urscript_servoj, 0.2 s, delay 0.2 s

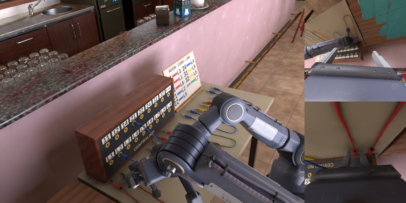R joints -46 66 2 68 -72 55 98, 582 168 19, 72 -12 -69, 17 99 0, 26. L joints -21 -28 -17 91 -10 83 -32, 312 332 326, 53 -28 -80, 47 88 0, 110. Torso joints 324. Base. Camera 3 719 832, 53 -68 -51, -81 -57 -8
servoj([-0.8076, 1.1538, 0.0339, 1.1911, -1.2605, 0.9627, 1.7108]) # right
rq_move(194) # right
servoj([-0.3613, -0.4914, -0.2917, 1.5955, -0.1800, 1.4556, -0.5536]) # left
rq_move(0) # left
set_torso([0.324])
set_base([0.000, 0.000, 0.0000])

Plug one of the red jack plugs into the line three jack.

servoj([-0.8098, 1.1548, 0.0273, 1.2004, -1.2693, 0.9527, 1.7285]) # right
rq_move(254) # right
set_base([0.000, 0.000, 0.0002])
